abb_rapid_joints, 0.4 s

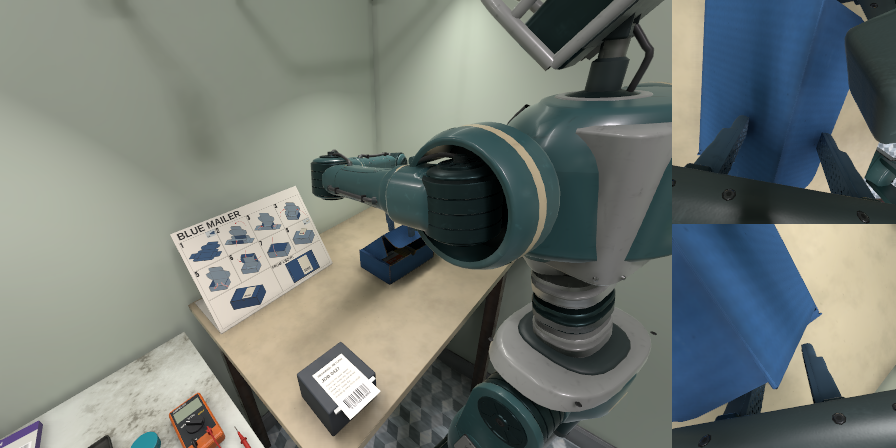R joints 17 13 -21 105 15 -88 -58, 505 -148 94, 45 13 -88, 89 -16 43, 36. L joints 83 8 -99 75 94 -81 -15, 460 -17 148, -13 -2 -99, -98 -15 13, 71. Torso joints 495. Base. Camera -188 521 615, 80 -39 -46, -48 -87 -10
T_ROB_R: MoveAbsJ [16.8,12.6,-20.5,104.8,15.0,-87.6,-58.1], vmax, fine, tool0;
T_ROB_R: g_MoveTo 36.4;
T_ROB_L: MoveAbsJ [83.4,8.2,-98.6,75.1,93.5,-80.7,-14.6], vmax, fine, tool0;
T_ROB_L: g_MoveTo 71.2;
Set_torso [495.3];
Set_base [0.0,0.0,0.0];

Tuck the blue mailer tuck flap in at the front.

T_ROB_R: MoveAbsJ [16.7,12.6,-20.7,104.3,14.8,-87.2,-58.1], vmax, fine, tool0;
T_ROB_R: g_MoveTo 36.9;
T_ROB_L: MoveAbsJ [85.2,9.1,-103.0,84.7,81.4,-75.6,-3.3], vmax, fine, tool0;
T_ROB_L: g_MoveTo 61.6;
